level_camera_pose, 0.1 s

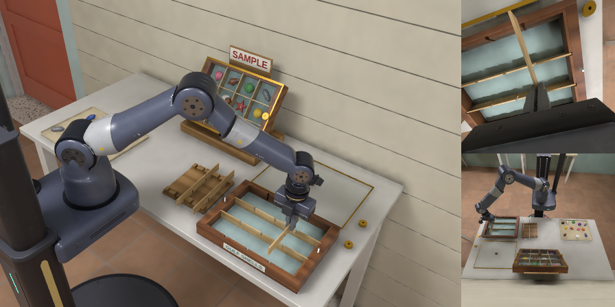R 210 945 889, 0 100 1, 80 0 -60, 3. Base. Camera 1840, 2 61 79, 100 -3 0
R553736472500600501580500440003 B500500500

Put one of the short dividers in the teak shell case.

R554740471501600500580500440000
